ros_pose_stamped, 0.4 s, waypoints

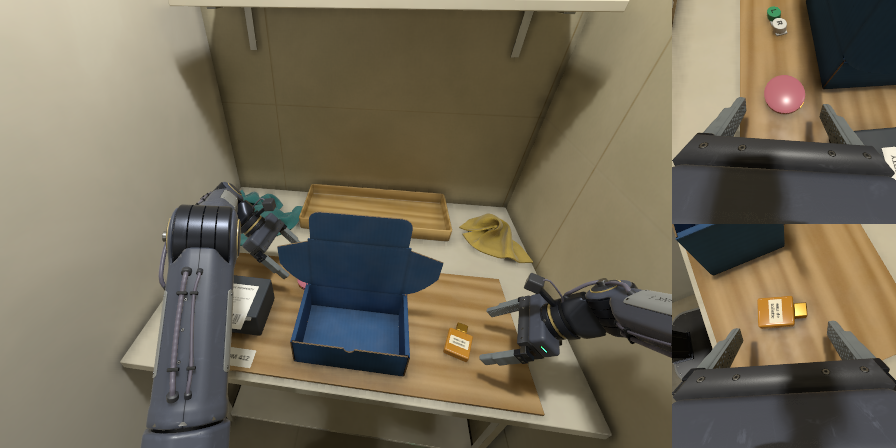R 487 -193 76, 13 60 -79, 98 -20 1, 110. L 581 284 76, -2 -72 -69, -100 3 0, 96. Base. Camera 56 23 664, 75 20 -63, 26 -97 0
right_pose: {position: {x: 0.4875, y: -0.1933, z: 0.0760}, orientation: {x: -0.731, y: -0.600, z: -0.254, w: 0.203}}
right_gripper: {position: 0.1100}
left_pose: {position: {x: 0.5812, y: 0.2845, z: 0.0762}, orientation: {x: 0.640, y: -0.661, z: 0.274, w: 0.281}}
left_gripper: {position: 0.0960}
base: {forward: 0.0000, left: 0.0000, turn_left: 0.000}

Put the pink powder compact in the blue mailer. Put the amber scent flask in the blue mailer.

right_pose: {position: {x: 0.4956, y: -0.1452, z: 0.0259}, orientation: {x: -0.733, y: -0.598, z: -0.252, w: 0.206}}
right_gripper: {position: 0.0700}
left_pose: {position: {x: 0.5787, y: 0.2363, z: 0.0260}, orientation: {x: 0.640, y: -0.661, z: 0.272, w: 0.282}}
left_gripper: {position: 0.0560}
base: {forward: 0.0002, left: 0.0001, turn_left: 0.000}
